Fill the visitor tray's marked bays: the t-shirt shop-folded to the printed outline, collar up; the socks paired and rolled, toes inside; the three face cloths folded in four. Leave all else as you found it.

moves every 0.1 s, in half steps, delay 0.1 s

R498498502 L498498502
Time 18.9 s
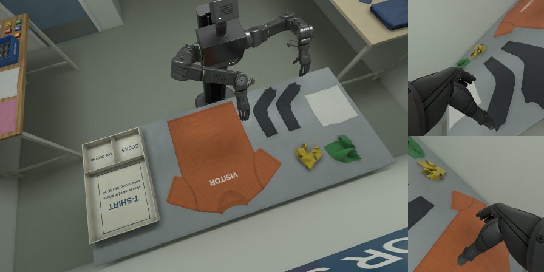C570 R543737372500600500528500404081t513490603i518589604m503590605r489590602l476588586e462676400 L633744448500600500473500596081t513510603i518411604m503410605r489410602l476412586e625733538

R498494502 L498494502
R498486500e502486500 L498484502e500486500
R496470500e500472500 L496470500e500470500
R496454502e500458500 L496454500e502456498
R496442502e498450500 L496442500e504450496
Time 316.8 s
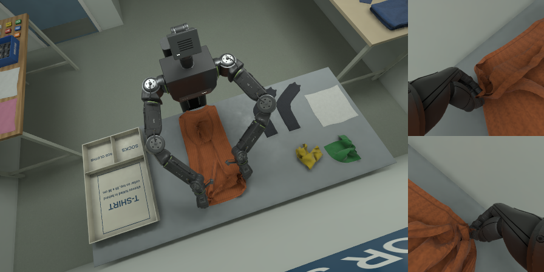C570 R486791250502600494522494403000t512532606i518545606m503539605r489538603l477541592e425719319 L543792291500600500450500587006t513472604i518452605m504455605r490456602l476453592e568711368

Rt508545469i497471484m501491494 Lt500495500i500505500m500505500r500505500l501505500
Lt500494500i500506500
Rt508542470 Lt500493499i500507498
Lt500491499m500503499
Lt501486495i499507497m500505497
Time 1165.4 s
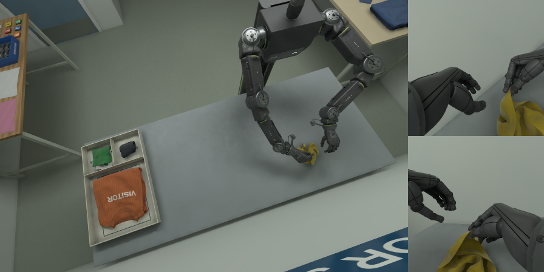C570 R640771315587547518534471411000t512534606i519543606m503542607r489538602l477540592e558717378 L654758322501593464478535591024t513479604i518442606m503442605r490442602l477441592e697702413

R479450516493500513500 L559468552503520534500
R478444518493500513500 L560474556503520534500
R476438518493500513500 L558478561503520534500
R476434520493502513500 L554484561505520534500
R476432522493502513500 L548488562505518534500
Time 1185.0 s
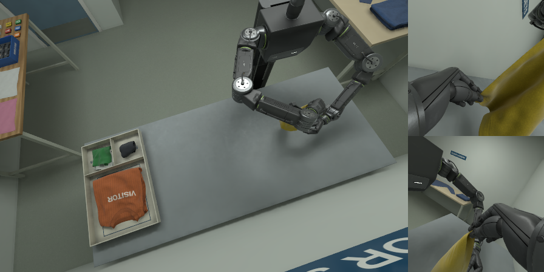C570 R618704360516587547582462543000t510535606i519542605m503544607r489538602l477540592e534682371 L632759353402521501504514599000t512466606i518458605m504460606r489462603l476460592e706710425

R502514478496510498500 L550492499495492474500
R503518472496512496500 L560488496495492470500
R503520470496514496500 L564484498495490466500
R503520470496514496500 L566482496496490464500
R503520468496514496500 L564480496496490464500
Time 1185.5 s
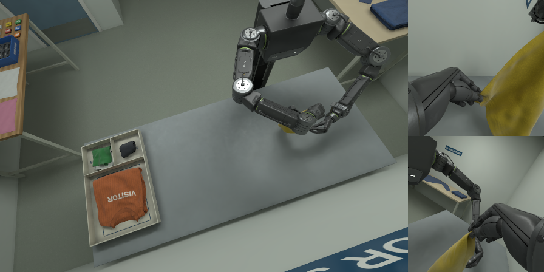C570 R619708355520588544584462538000t510535606i519542605m503544607r489538602l477540592e534684371 L643758351408539494501516599000t512466606i518458605m504460606r489462603l476460592e712703430

R503520468496514496500 L560476496496490464500
R503522468496514496500 L558472496496488462500
R503522468496514496500 L554468495496488462500
R501522470496514498500 L552464495496488464500
R503520470496516498500 L548462495496488464500
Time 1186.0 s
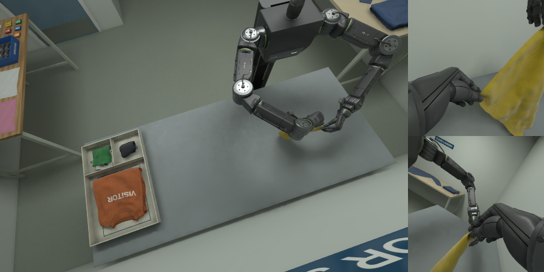C570 R620712347527588539587460530000t510535606i519542606m503543607r489538602l477540592e534687371 L657754350424563486497519598000t512466606i518458605m504460606r489462603l476460592e718693436

R503520468496516498500 L544460496496488464500
R503520468496516496500e508508499 L540460494498488464500
R503520468496514496500e508504501 L536456494498488464500
R501520468494514497500 L531454493498488464500
R501520468494514499500 L529452491498486462500
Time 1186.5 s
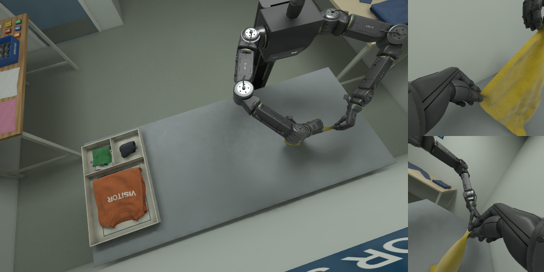C570 R621717339533589533589459521000t511535606i519542606m503543607r489538602l477540592e535688371 L668746348445581478493522597000t512466606i518458605m504460606r489462603l476460592e721683441

R503520468494514499500 L525450489498486464500
R503520470496516498500 L519450490500486464500
R503522470496516496500m501492496e514526499 L515450488500486464500
R501520470496514496500 L511450489500486464500
R501518470496514498500 L507450487501488466500
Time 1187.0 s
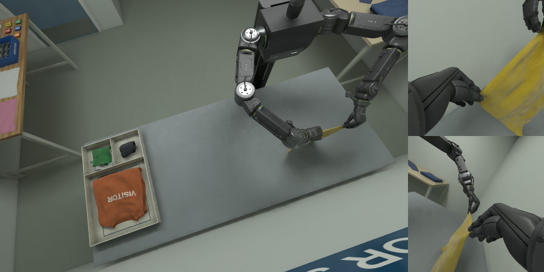C570 R623722332537589526590459512000t511535605i519542606m503544608r489538602l477540592e537691371 L675736345472592473489525596000t512465606i518458605m504460606r489462603l476460592e720674441

R501516472496512498500 L505452489501488470500
R500514478496512498500 L503460492499490474500
R501512486 L501468494500492480500
R499506492498506500500 Le493496489
L500490500499498494500
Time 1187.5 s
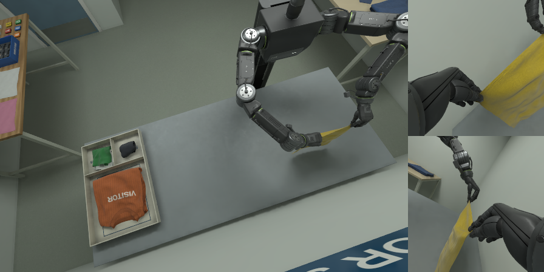C570 R624726325541589521590457505000t510536605i519542605m503545608r489538602l477540592e539694371 L677727343495596472487527595000t512465606i518458605m504461606r489462603l476460592e717667437

hold
R496498502498500500500
L500498502
R496498502
hold
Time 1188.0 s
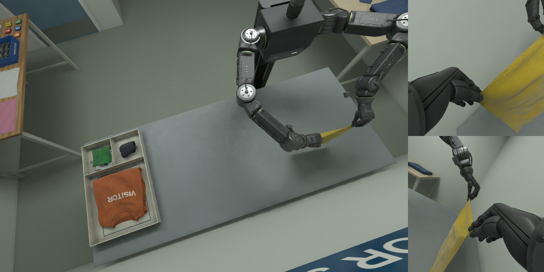C570 R624727325541589520590458505000t510536605i519542605m503545608r489538602l477540592e540695371 L677726342498596472487527595000t513465606i518458605m504461606r489462603l476460592e717667437

hold
hold
hold
hold
hold
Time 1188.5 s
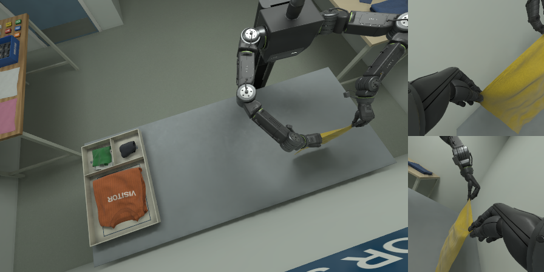C570 R624727325541589520590457505000t510536605i519542605m503545608r489538602l477540592e540695371 L677726342498596472487527595000t513465606i518458605m504461606r489462603l476460592e717667437

hold
hold
hold
hold
hold
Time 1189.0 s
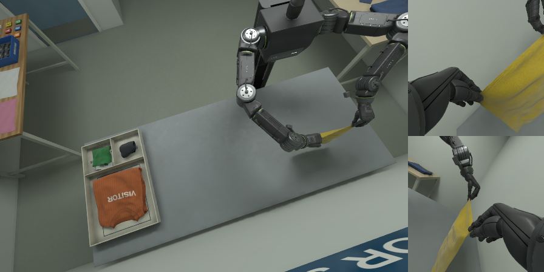C570 R624727325541589519590457505000t510536605i519542605m503545608r489538602l477540592e540695371 L677726342498596472487527595000t513465606i518458605m504461606r489462603l476460592e717667437

hold
hold
hold
hold
hold
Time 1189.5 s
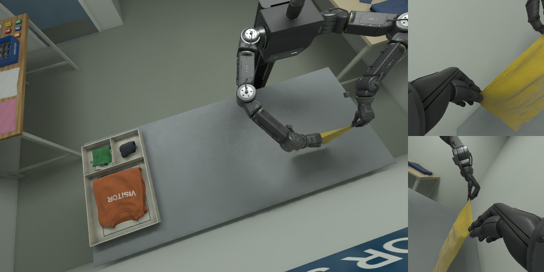C570 R624727325541589519590457505000t510536605i519542605m503545608r489538602l477540592e540695371 L677726342498596472487527595000t513465606i518458605m504461606r489462603l476460592e717667437

hold
hold
hold
hold
hold
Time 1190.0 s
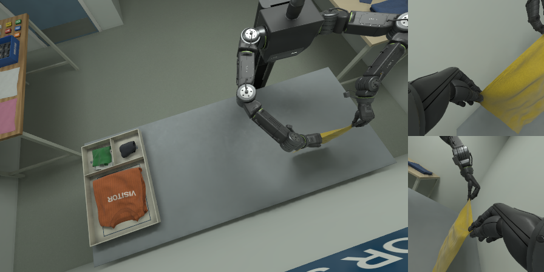C570 R624727325541589519590457505000t510536605i519542605m503545608r489538602l477540592e540695371 L677726342498596472487527595000t513465606i518458605m504461606r489462603l476460592e717667437

hold
hold
hold
hold
hold
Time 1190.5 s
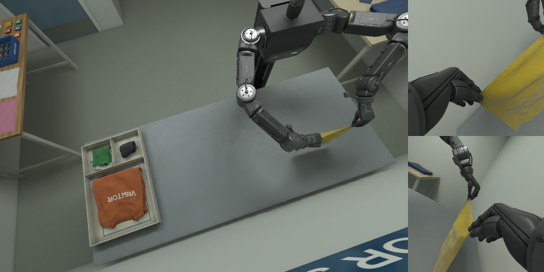C570 R624727325541589519590457505000t510536605i519542605m503545608r489538602l477540592e540695371 L677726342498596472487527595000t513465606i518458605m504461606r489462603l476460592e717667437

hold
B498503500
B494511500
B489520500
B484529500
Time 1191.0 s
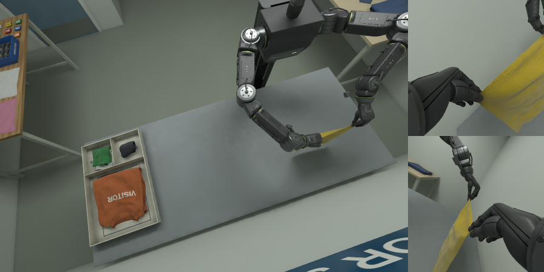C570 R624727325541589520590457505000t510536605i519542605m503545608r489538602l477540592e541695372 L678726343498596472487527595000t513465606i518458605m504461606r489462603l476460592e718667438

B479537500
B475544500
B472550500
B470554500
B468557500
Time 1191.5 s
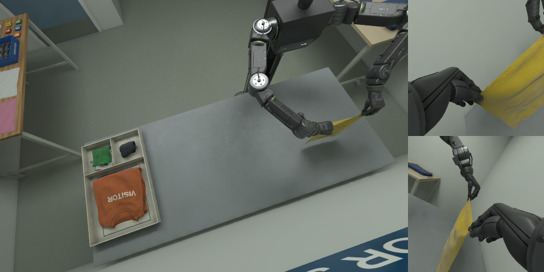C570 R642726342541589519590457505000t510536605i519542605m503545608r489538602l477540592e558695388 L696726360498596472487528595000t513465606i518457606m504461606r489462603l476460592e736667454

B467560500
Lm500504498 B466561500
B467560500
B468557500
B470554500
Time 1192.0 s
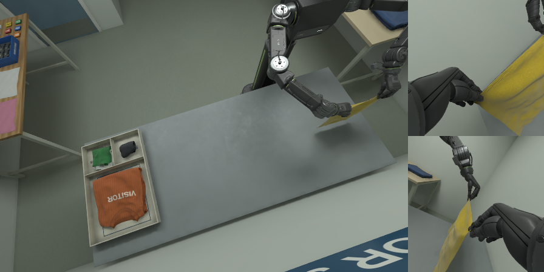C570 R669726367541589519590458505000t510536605i519542605m503545608r489538602l477540592e585695413 L723726384497596472487528595000t513466606i518457606m503461605r489462603l476460592e762667479

B472549499
B476543499
B480536500
B484528501
B489520500
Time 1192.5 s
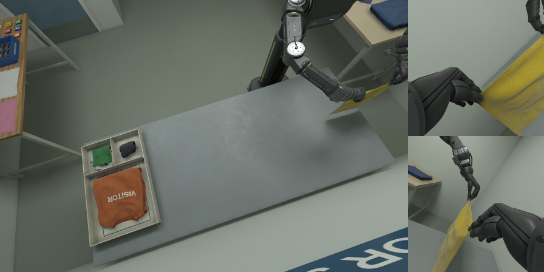C570 R690726386541589519590458505000t510536605i519542605m503545608r489538602l477540592e606695432 L744726404497596472487528595000t513466606i518457606m503461605r489462603l476460592e783667497

B494511500
hold
hold
hold
hold
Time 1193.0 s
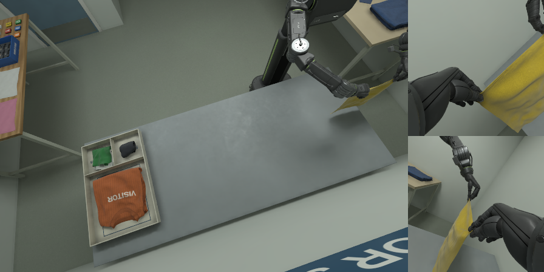C570 R695727390541589519590458505000t510536605i519542605m503545608r489538602l477540592e611695437 L748726408497596472487527595000t513466606i518457606m503461605r489462603l476460592e788667502

hold
hold
L498498502
hold
hold
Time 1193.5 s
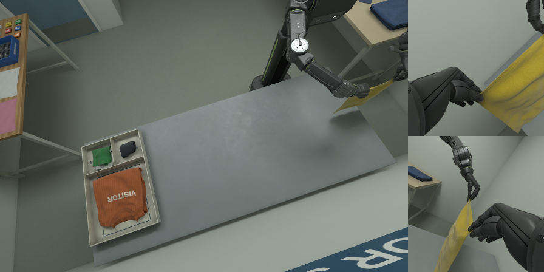C570 R695726390541589519590458505000t510536605i519542605m503545608r489538602l477540592e611695436 L749726408497596472487528595000t513466606i518457606m503461605r489462603l476460592e788668502

hold
hold
hold
hold
hold
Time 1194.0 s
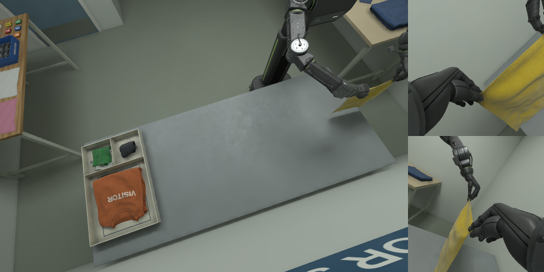C570 R695726390541589519590458505000t510536605i519542605m503545608r489538602l477540592e611695436 L748726408497596472487527595000t513466606i518457606m503461605r489462603l476460592e788668502

hold
hold
hold
hold
hold
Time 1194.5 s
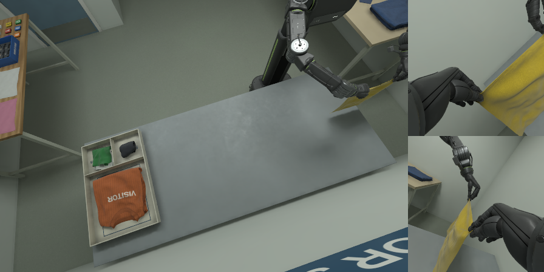C570 R695726390541589519590458505000t510536605i519542605m503545608r489538602l477540592e611695437 L748726408497596472487527595000t513466606i518457606m503461605r489462603l476460592e788668502

hold
hold
hold
hold
hold
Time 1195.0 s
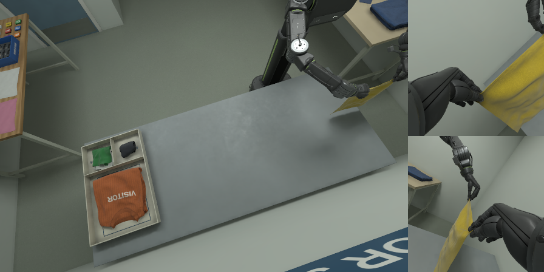C570 R695726390541589519590458505000t510536605i519542605m503545608r489538602l477540592e611695437 L748726408497596472487527595000t513466606i518457606m503461605r489462603l476460592e788668502

hold
hold
R503506508498506500500 L501506508502500500500
R506516516496512500500 L503514512504500500500
R504526524494516501500 L502524520506500499500
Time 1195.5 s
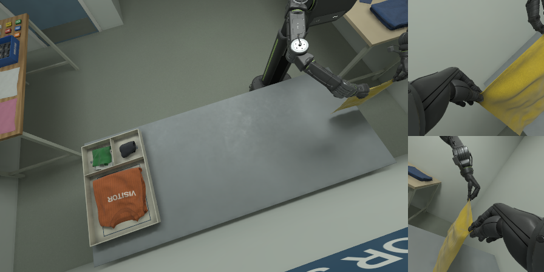C570 R695727390541589519590458504000t510536605i519542605m503545608r489538602l477540592e610695437 L748726408497596472487527595000t513466606i518457606m503461605r489462603l476460592e788668502

R499532532494516499500 L499532526508500499500
R492538539 L493538535508500499500
R486542546500506496500 L488542543510500499500
R483538552 L483538550510500501500
R480534558 L481534554508500501500e512526515
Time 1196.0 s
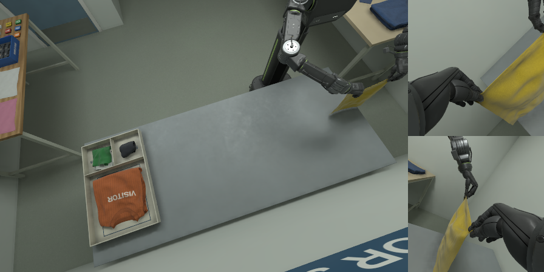C570 R695734396543589512590457497000t510536605i519542605m503545608r489538602l477540592e600699439 L748734414498597478487522597000t513466606i518457606m503461605r489462603l476460592e789670503

R478530560500500498500e456512518 L480530558508500501500e512526519
R478528560e458510518 L482528558508500501500
R480532560500500498500e462512518 L482530558508500501500
R480534558e464516520 L481534556510500501500
R481536556500498498500e468518519 L481536554510500501500
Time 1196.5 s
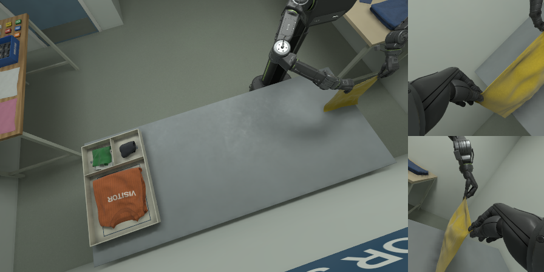C570 R691741409545589512589455497000t510536605i519542605m503545608r489538602l477540592e590702443 L744741426497599484486516598000t513466606i518457606m503461606r489462603l476460592e792675508

R481538554e470520521 L483536552510500501500
R481540552500500498500e474522521 L483540550510500501500
R483542550502500498500e476522520 L485542550508500501500
R485544548e480524520 L485544548508500501500e505528506
R484546546502500498500e482526520 L484546546508500501500e505538508
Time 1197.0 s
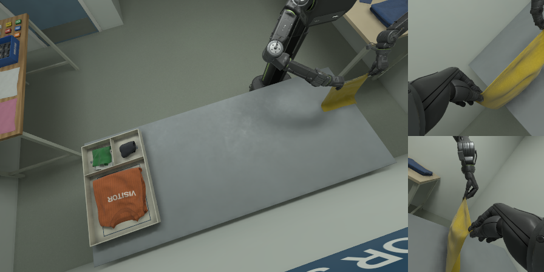C570 R687750420546588511589454497000t510536605i519542605m503545608r489538602l477540592e583706448 L740750437496600491486509599000t513466606i518457606m503461606r489462603l476460592e793679509

R484548546500500498500e484530522 L486548544508500501500
R484550546e484528522 L486550544508500501500
R484550544e486528521 L486550542508500501500
R484550542500500498500e490530521 L486550542508500501500
R486550542 L486552540510500501500
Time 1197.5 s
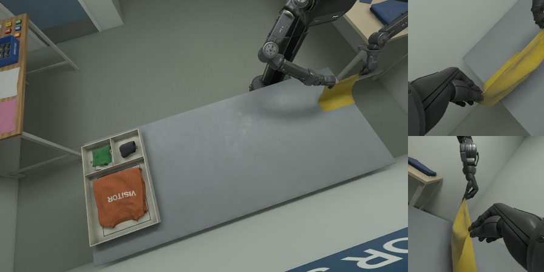C570 R684761430547587512588453497000t510536605i519542605m503545608r489538602l477540592e579711453 L737760447495600497486502599000t513466606i518457606m503461606r489462603l476460592e794686510

R486552542500500498500 L486552542510500501500
R486552542500500498500 L488552539510500501500
R486552540 L488552539508502501500e499540506
R487548535500500498500 L489550535508500501500
R489546531500500498500 L489546533506500501500
